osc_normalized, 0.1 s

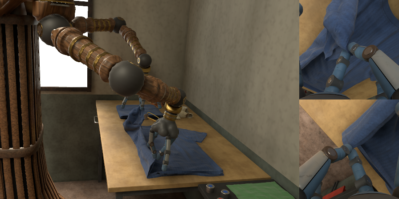R 520 -325 910, -26 0 -97, 97 3 -25, 0, tips 0 -5 179, 116 0 177, -2 10 184, -116 0 177. L 553 166 990, 0 0 -100, 0 100 0, 0, tips 0 11 182, 115 0 177, 0 -7 183, -116 0 177. Base. Camera 177 -1440 1484, 25 93 -26, 97 -24 7

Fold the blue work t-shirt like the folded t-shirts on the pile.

[0.026, 0.001, -0.007, 0.000, 0.000, 0.000, 1.00, 0.000, 0.000, 0.000, 0.000, 0.000, 0.000, 0.000, 0.000, 0.000, 0.000, 0.000, 0.000, 0.049, -0.002, -0.023, 0.000, 0.000, 0.000, 1.00, 0.000, 0.000, 0.000, 0.000, 0.000, 0.000, 0.000, 0.000, 0.000, 0.000, 0.000, 0.000, 0.000, 0.000, 0.000]
